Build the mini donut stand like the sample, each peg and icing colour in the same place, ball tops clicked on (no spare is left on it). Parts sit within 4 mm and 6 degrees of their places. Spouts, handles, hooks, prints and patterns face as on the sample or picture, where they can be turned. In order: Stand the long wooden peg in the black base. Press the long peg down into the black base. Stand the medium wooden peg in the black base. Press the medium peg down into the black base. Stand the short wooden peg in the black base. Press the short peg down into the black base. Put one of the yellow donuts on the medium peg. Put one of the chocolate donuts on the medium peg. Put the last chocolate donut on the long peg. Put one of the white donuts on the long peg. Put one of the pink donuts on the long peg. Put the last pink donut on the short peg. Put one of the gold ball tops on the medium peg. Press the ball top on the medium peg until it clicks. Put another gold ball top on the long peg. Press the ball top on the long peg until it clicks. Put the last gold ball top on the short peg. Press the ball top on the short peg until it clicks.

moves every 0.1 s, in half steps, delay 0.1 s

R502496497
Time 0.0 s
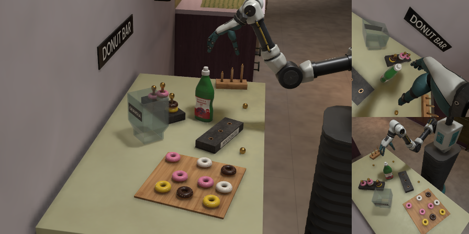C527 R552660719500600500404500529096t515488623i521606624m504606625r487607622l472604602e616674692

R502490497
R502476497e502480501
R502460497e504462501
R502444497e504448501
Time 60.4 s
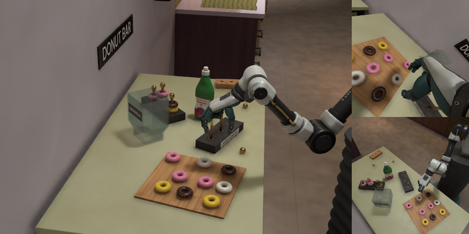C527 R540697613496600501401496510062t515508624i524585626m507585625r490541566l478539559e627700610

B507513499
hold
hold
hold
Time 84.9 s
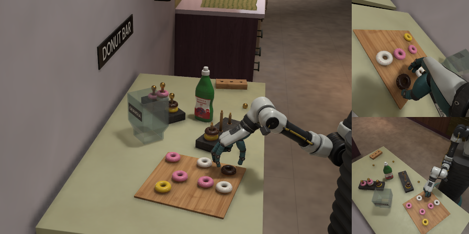C527 R552724606498600500401498487062t515508624i524585625m506585625r490540566l478539559e647711609

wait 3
R501512498
R501526498t500507500i500494500m500495500
R501534498
R501530498i500494500m500495500
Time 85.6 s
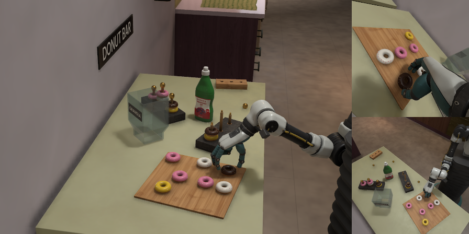C527 R552729606498600500401498487054t515512624i524581625m506581625r490540566l478539559e649712610

R501520498t500504500i500495500m500495500
Rt500504500i500495500m500495500
Rt500500501i499500500m500501500
Rt500502500i499500500m500501500r500500499l500500499
Rt500503500r500500498l500500498
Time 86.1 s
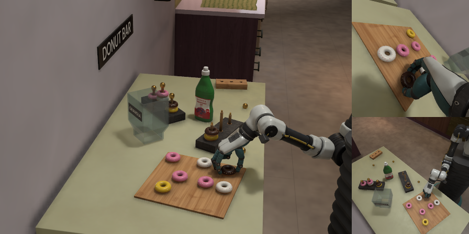C527 R552732606498600500401498487050t515514625i523578625m506579625r490540566l478539559e650712610

Rt500504500i500499500m500498500
R501494498r500501498l501500498
R501482498i500498500
R500466503500502500500
R501442516500506500500r500500499
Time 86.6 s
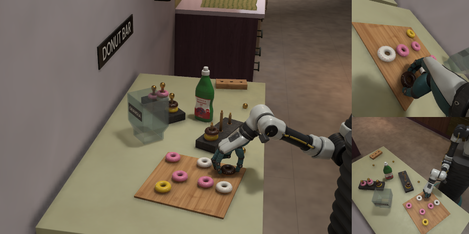C527 R552730606498600500401498487048t515515625i523578625m506579625r490541563l479539557e649712610

R499426534500512500500
R498428560500518500500
R498440583500524500500
R499450596500528500500
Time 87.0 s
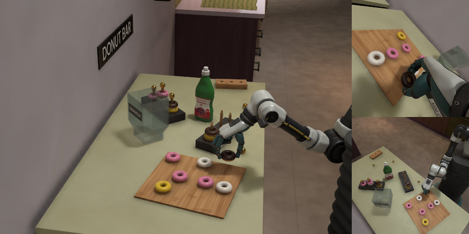C527 R551717616498600500400498498048t515515625i523578625m506579625r490541563l479539557e643709621

R498454598500530500500
R496456599500532500500
R496458596500530500500
R496456596502530501500
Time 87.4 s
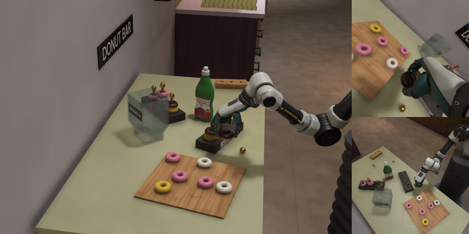C527 R551708637498600500402499520048t515515625i523578625m506578625r490541563l479539557e641703644

R498456598503530500500
R498458598501530498500
R498460598500530500500
R498470590502528501500
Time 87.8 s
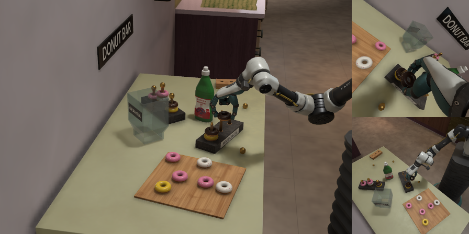C527 R550699658499600501409499541048t515515625i523578625m506578625r490541563l479539557e642690664

R498484580502526501500
R497506548500516500500
R500520517500506500500
R502518501
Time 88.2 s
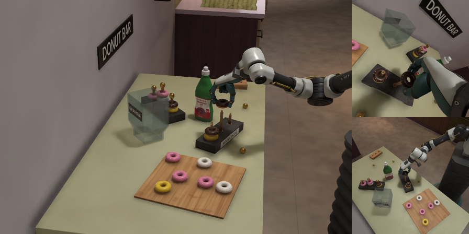C527 R550698673499600501416499554048t515515625i523578625m506578625r490541563l479539557e644684672

hold
hold
hold
R499508494
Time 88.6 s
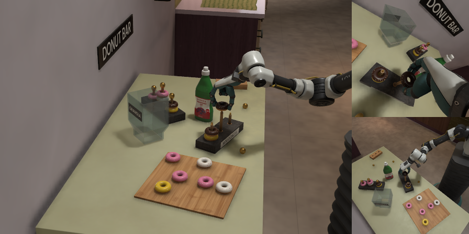C527 R550700673499600501416498554047t515515625i523578625m506578625r490541563l479539557e645684672

R500518493t500503499i500498500m500498500
R500524493
R501524496
R502530497
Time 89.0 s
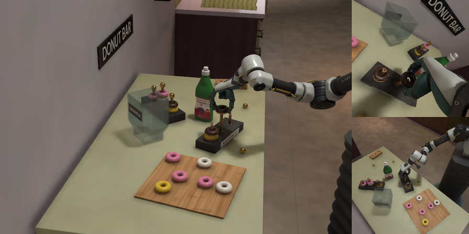C527 R549705672499600501416498554047t515516624i523577625m506578625r490541563l479539557e645687669

R501536498
R501542498
R500548497
R500550497
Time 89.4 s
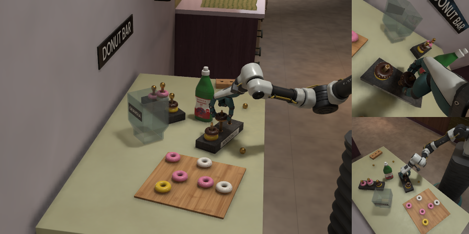C527 R549715672499600501416498554047t515516624i523577625m506578625r490541563l479539557e648691666

R501548498
R502542497
R502532497t500502500
R501516498t500501500i500499500m500499500
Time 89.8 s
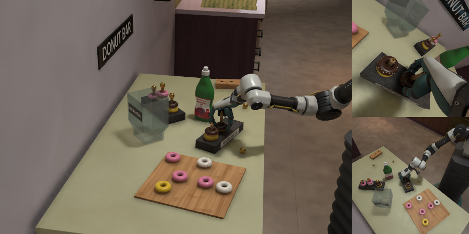C527 R550724672499600501416498554046t515516624i523577625m506578625r490541563l479539557e650695663

Rt500499500i500501500m500501500
Rt500497500i500504500m500504500
Rt500495500i500506500m500506500
Rt500493500i500507500m500507500r500500502l500500501
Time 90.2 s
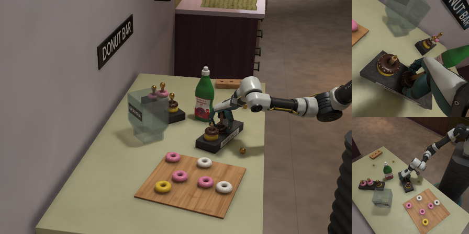C527 R550725672499600501416498554053t515513624i524581625m506581626r490541563l479539557e650695662

Rt500495500l500500502
Rr500500502
Rr500500502l500500502
hold
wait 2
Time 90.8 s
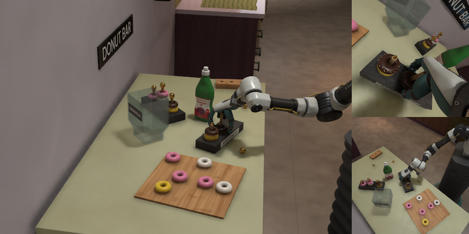C527 R550725672499600501416498554062t514508624i524585625m506586625r490541566l479539559e650695662

R500482497
R500464497
R501438498
R502418497
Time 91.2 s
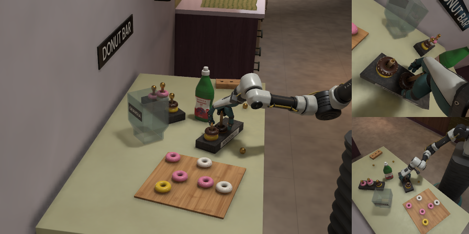C527 R549718672499600501416498554062t514508624i524585625m506586625r490541566l479539559e649693665

R502398497
R499398492
R490426463
R478460429
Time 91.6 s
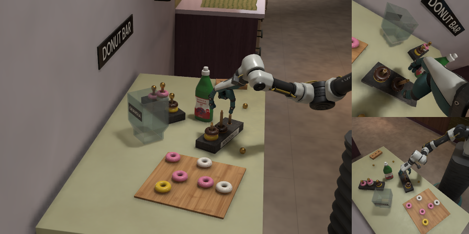C527 R549700670498600501416498554062t514508624i524585625m506586625r490541566l479539559e642688667

R470496406
R468518399
R468530399
R469530400
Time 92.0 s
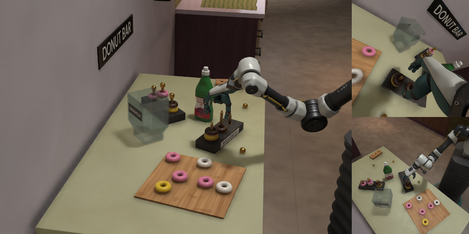C527 R542702650499600501416499554062t514508624i524585625m506586625r490541566l479539559e630699638

R471530401
R471530401
R471532401
R472538407
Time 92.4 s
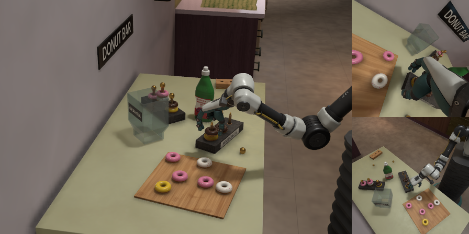C527 R534709629499600501416499554062t514508624i524585625m506586625r490541566l479539559e626700614

R481552429
R488564452
R495558476
R500540493
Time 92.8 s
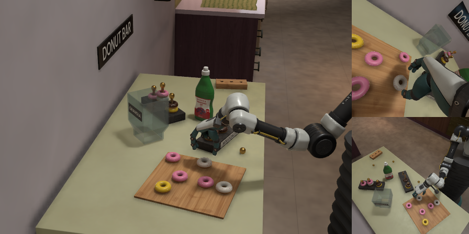C527 R531722618499600501416498554062t515508624i524585625m506586625r490541566l479539559e627701605

R502518497
R504504498
hold
hold
hold
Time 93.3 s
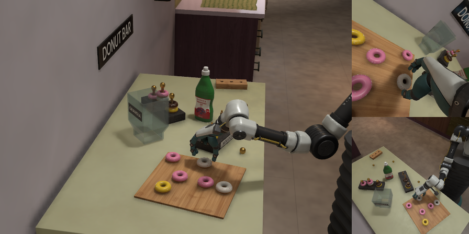C527 R531724618499600501416498554062t515508624i524585625m506586625r490541566l479539559e628702605

hold
R502496501
hold
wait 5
R504510498
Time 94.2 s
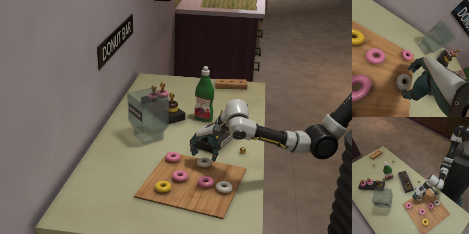C527 R531724618499600501416498554062t515508624i524585625m506586625r490541566l479539559e628701605

R504526501t500506500i500495500m500495500
R504534501
R503528500t500506500i500495500m500495500
R504516498t500504500i500495500m500495500
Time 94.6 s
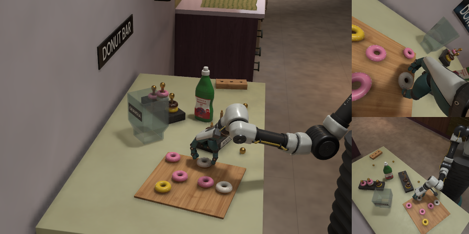C527 R531730618499600501416498554053t515513624i524581625m506581626r490541566l479539559e630703606

Rt500504500i500495500m500495500
R501498498t500499500i501500500m500495500
R501498498t501503500i500499500m500499499
Rr500500498l500500498
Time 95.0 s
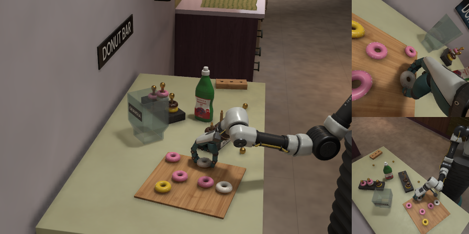C527 R531732618499600501416498554050t514513624i524578625m506577626r490541566l479539559e630703606

Rt501505500
R503494500m500499500r500500497
R503480500t500503500l501500499
R503462500i500498500
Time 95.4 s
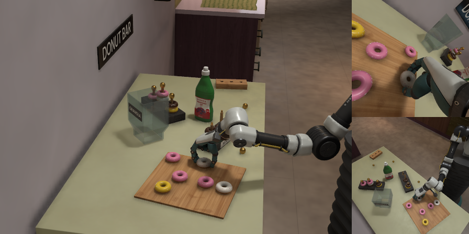C527 R531731619499600501416499554049t515515624i524579625m506579625r490541563l478539558e630703606

R506432509
R511414523
R517410547
R525418571
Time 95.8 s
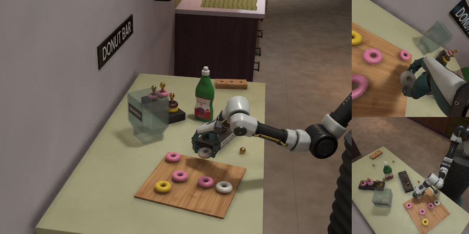C527 R532717622498600501416498554048t515515624i524578625m506578625r490541563l479539557e627701610

R532434588
R536450596
R537458602
R537458602
